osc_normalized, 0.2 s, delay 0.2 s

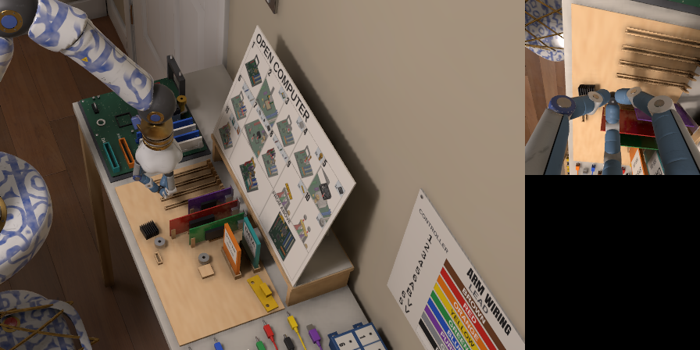R 445 -47 92, 0 0 -100, 94 -35 0, 8, tips 0 -12 146, 11 6 146, -10 6 146. Base. Camera 121 -1083 1516, 29 55 -78, 91 -40 6

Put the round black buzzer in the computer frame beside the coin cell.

[-0.051, 0.307, -0.045, 0.000, 0.000, 0.000, 1.00, 0.000, 0.000, 0.000, 0.000, 0.000, 0.000, 0.000, 0.000, 0.000, 0.000, 0.000, 0.000]
